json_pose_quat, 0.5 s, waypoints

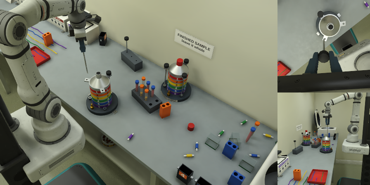R 357 139 375, 1 1 -100, -48 -88 -1, 25. Base. Camera -170 -842 1203, 46 51 -72, 75 -67 0
{"arm": {"position": [0.357, 0.139, 0.375], "rotation": [0.005, -0.969, 0.246, -0.002], "gripper": 0.025}, "base": [0.000, 0.000, 0.000]}

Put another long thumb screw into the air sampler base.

{"arm": {"position": [0.349, 0.138, 0.255], "rotation": [0.009, -0.970, 0.242, 0.006], "gripper": 0.000}}
